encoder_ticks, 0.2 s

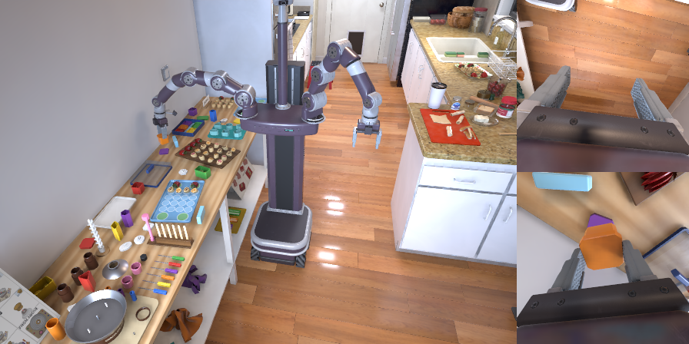R joints 88 59 13 59 4 44 -50, 84 -736 132, 5 -10 -99, 65 76 -4, 58. L joints 49 18 5 113 0 44 -49, 296 456 293, 0 0 -100, 0 100 0, 94. Torso joints 782. Base. Camera 1769 326 1154, -79 -21 -58, -23 97 -5
3055,2715,2195,2720,2088,2547,1476,58,2603,2257,2105,3330,2048,2549,1493,94,782,0,0,2048

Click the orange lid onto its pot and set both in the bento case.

3091,2714,2198,2719,2107,2552,1239,48,2603,2257,2105,3330,2048,2548,1493,94,782,0,0,2048
